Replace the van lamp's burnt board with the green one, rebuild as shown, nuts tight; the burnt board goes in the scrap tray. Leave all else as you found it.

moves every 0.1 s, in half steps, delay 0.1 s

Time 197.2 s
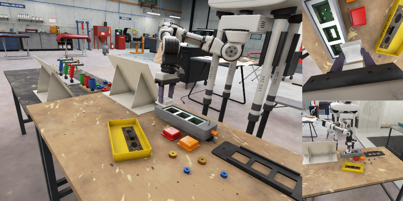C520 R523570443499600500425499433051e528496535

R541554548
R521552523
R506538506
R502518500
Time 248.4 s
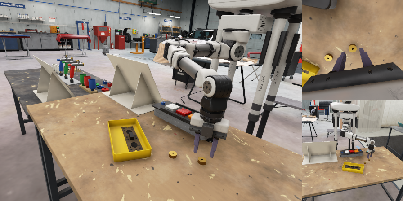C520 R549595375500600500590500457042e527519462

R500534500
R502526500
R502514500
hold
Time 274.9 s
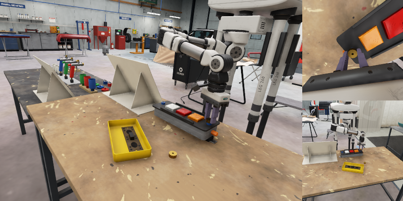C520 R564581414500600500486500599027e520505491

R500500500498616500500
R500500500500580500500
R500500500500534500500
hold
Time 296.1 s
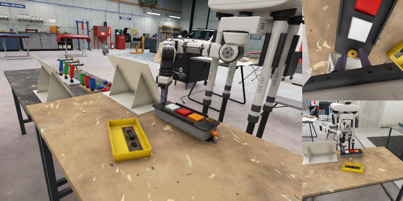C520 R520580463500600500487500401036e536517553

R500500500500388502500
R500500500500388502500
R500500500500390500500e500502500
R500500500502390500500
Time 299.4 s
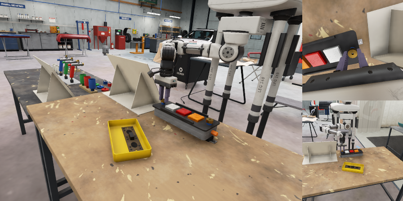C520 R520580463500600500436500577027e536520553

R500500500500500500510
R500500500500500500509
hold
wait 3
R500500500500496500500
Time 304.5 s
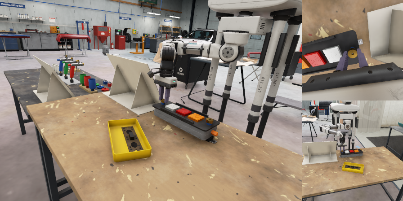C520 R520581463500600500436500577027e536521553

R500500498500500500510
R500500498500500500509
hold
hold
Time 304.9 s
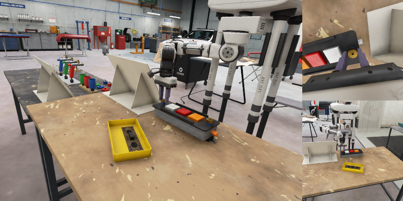C520 R520581463500600500436500577036e535521552

R500500500500482500500
R500500502500442500500
R500500502500406500500
R500500500500390500500
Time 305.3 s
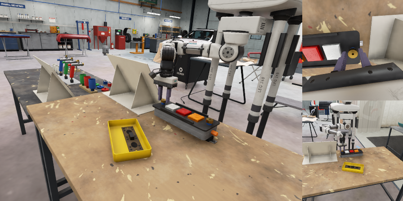C520 R520581463500600500412500548036e536520552

R500500500500388500500
R500500500500390500500
R500500500500390500500e500502500
R500500500500388500500
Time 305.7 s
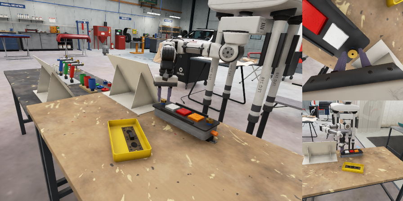C520 R520581463500600500405500469036e535518552

R500500500500388500500
R500498500500390500500
R500500500500390500500
R500500500500388500500
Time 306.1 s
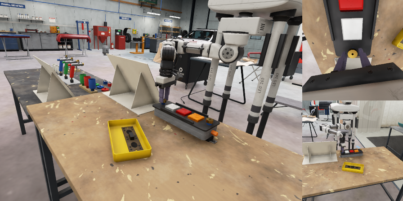C520 R520581463500600500457500410036e536518553

R498500500500388500500
R500500500500390500500
R500500500500390500500
R500500500500390502500e500504500
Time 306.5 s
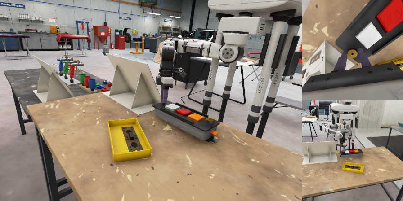C520 R520581463500600500537500407036e536516553

R500500500500388502500
R500500500500388500500
R500502500502406500485
R500500500500448500500
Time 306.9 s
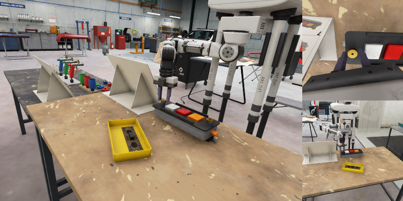C520 R520581463500600500591500459036e535516552

R500500500500484500500
hold
hold
hold
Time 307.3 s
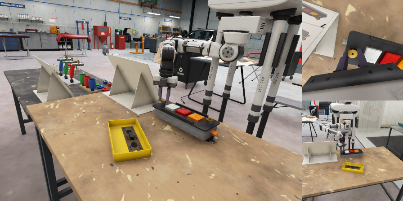C520 R520581463500600500594500466028e536516553

R500500500500516500500
R500500500500558500493
R500500500500594500504e500510502
R500500500500610500500
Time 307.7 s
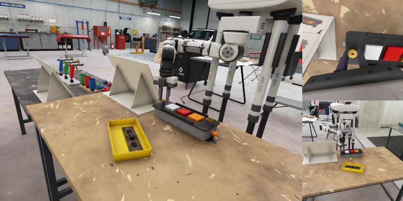C520 R520581463500600500575500434027e536517553

R500500500500612500500
R500500500500610500500
R500500500500610500500
R500500500498612500500
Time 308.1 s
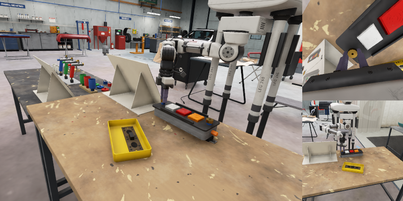C520 R520581463500600500503500400027e535517552

R500500500498612500500e502508502
R500500500498612500500
R500500498498610500500
R500500498498610500500
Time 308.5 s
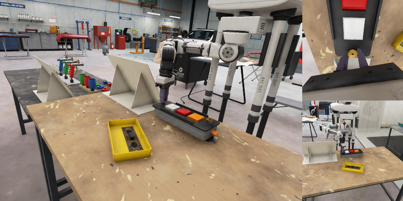C520 R520581463500600500429500429027e535518552

R500500498498612500500e502512504
R500500498498612500500
R500500498498610500500
R500500498498610500500
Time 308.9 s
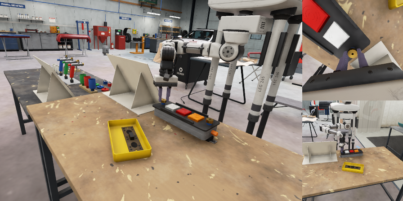C520 R520581463500600500400500503027e536519553

R500500498498612500500
R500500498498612500500
R500500498498594500500
R500500498500552500500
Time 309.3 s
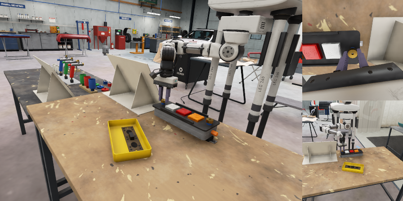C520 R520581463500600500430500572027e536520553

hold
R500500498500502500500
hold
hold
R500500498498500500510
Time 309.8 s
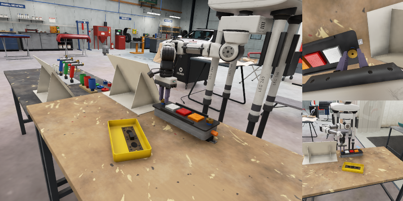C520 R520581463500600500436500577027e536520552

R500500498498500500508
R500500498500498500500
hold
hold
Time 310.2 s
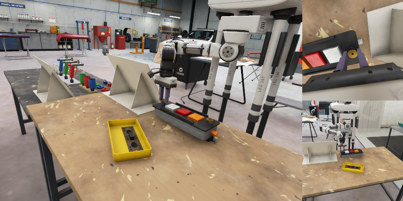C520 R520581463500600500436500577037e535520552

hold
R500500502500484500500e502510504
R500500502500442500500
R500500500500406500500
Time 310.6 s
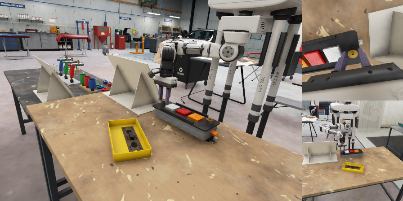C520 R520581463500600500423500564035e536521553

R500500500500390500500
R500500500500388500500
R498500500500388500500e500496502
R500500500500390502500
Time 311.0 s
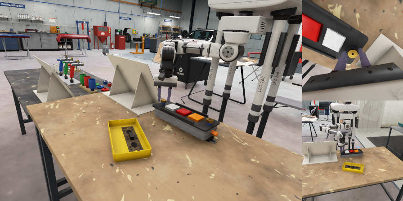C520 R520581463500600500401500488035e536519553

R500500500500390500500
R500500500500388500500
R500500500500388500500e500498498
R500500500500390500500
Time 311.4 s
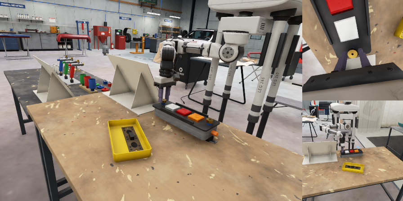C520 R520581463500600500440500420035e536518553

R500500500500390500500
R500500500500390500500
R500500500500388502500e500500500
R500500500500388502500
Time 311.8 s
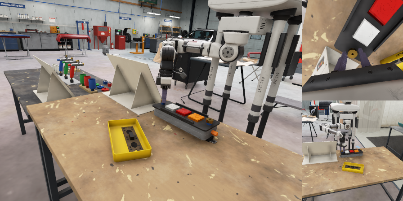C520 R520581463500600500517500401035e536517553

R500500500500390500500
R500500500502390500500
R500500500502388500500e498500498
R500500500500406500486
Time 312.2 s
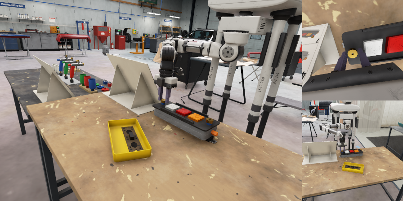C520 R520581463500600500584500445035e535516552

R500500500500448500500
hold
hold
hold
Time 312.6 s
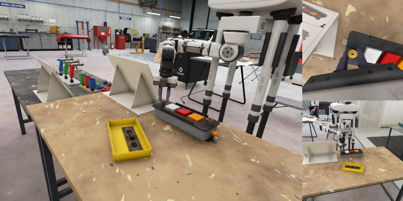C520 R520581463500600500594500466027e535516552

hold
R500500500500516500493
R500500500500558500504
R500500500500594500500
R500500500500610500500
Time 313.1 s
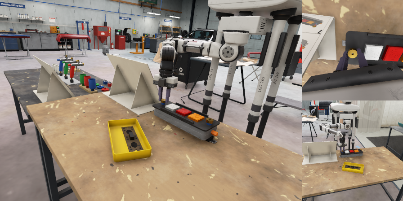C520 R520581463500600500575500433027e535516552

R500500500500612500500e498510500
R500500500500610500500
R500500500500610500500
R500500500500612500500
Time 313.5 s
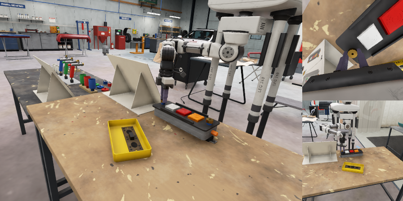C520 R520581463500600500503500400027e535517552

R500500500498612500500
R500500500498610500500e502506502
R500500498498610500500
R500500498498612500500
